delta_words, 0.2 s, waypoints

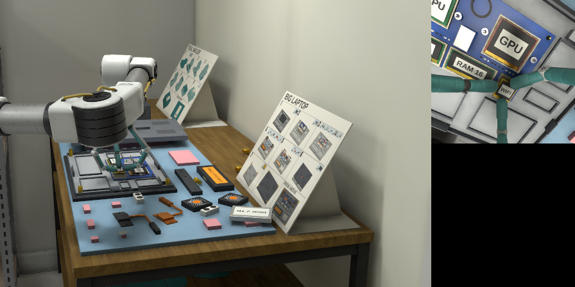R -251 530 1567, 0 100 0, 28 0 -96, 21, tips 0 -15 166, 17 8 167, -16 8 167. Base. Camera 553, 0 27 96, 100 -1 0

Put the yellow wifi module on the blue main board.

R down 10 near 1 tipaway 0 close 14t500500500i495499498m505499498 B500500500
